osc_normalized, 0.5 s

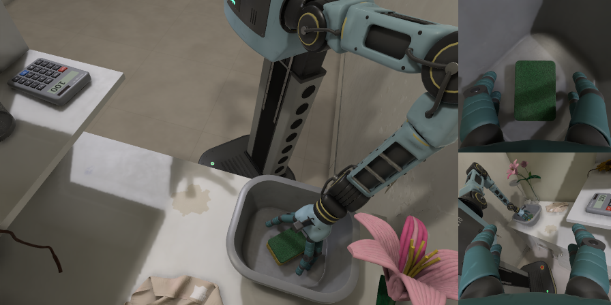R 346 -114 439, 2 92 -39, 92 -17 -34, 112, tips 19 -66 131, 19 66 131, -19 66 131, -19 -66 131. L 239 499 35, 48 0 -88, 0 -100 0, 112, tips 19 66 131, 19 -66 131, -19 -66 131, -19 66 131. Camera 521 614 749, -32 -49 -81, -88 48 6

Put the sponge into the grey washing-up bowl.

[0.000, 0.000, 0.000, 0.000, 0.000, 0.000, -1.00, 0.000, 0.000, 0.000, 0.000, 0.000, 0.000, 0.000, 0.000, 0.000, 0.000, 0.000, 0.000, -0.060, 0.019, 0.483, 0.000, 0.000, 0.000, -1.00, 0.000, 0.000, 0.000, 0.000, 0.000, 0.000, 0.000, 0.000, 0.000, 0.000, 0.000, 0.000]
